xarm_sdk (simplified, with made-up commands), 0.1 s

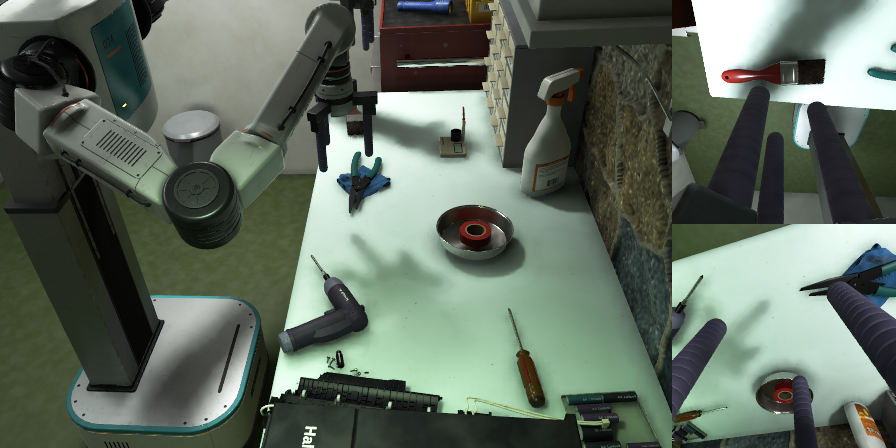R 556 -81 178, 0 0 -100, -54 84 0, 99. L 580 381 221, 0 0 -100, 31 -95 0, 41. Camera 690 -1130 808, -12 79 -61, 99 9 -7
right.set_servo_cartesian([556.2, -81.4, 178.3, -179.9, -0.2, -147.2])
right.set_gripper_position(729)
left.set_servo_cartesian([579.5, 381.1, 221.3, 180.0, -0.1, 17.9])
left.set_gripper_position(300)

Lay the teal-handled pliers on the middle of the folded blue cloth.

right.set_servo_cartesian([556.8, -94.2, 179.4, -180.0, -0.2, -147.2])
left.set_servo_cartesian([579.5, 380.9, 221.4, 180.0, -0.1, 17.9])
